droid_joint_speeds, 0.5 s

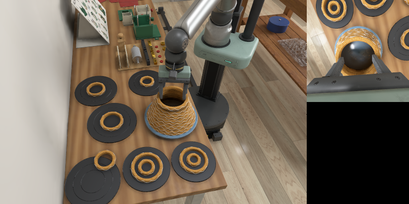R joints -17 36 -26 82 24 58 140, 659 17 963, 16 8 -98, 43 -90 0, 77. Torso joints 460. Camera 1236 255 1621, -58 -33 -75, -49 87 0

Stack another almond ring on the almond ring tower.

[0.00, 0.02, 0.01, 0.02, 0.01, -0.04, -0.01, 0.27, 0.000]
